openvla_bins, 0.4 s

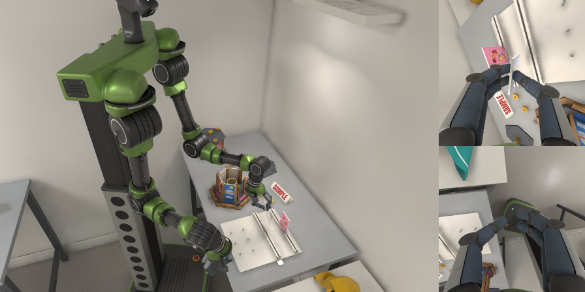R -13 444 1012, -11 81 57, -94 10 -33, 16, tips 0 -17 145, 12 16 146, -12 16 147. L 215 285 1302, 46 79 40, -87 31 38, 0, tips 0 8 144, 12 -7 146, -12 -6 146. Base. Camera 2020, 1 -80 -60

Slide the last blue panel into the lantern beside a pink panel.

128 128 128 128 128 128 33 128 128 128 128 128 128 128 128 128 115 90 148 135 224 165 0 128 128 128 128 128 128 128 128 128 128 128 128
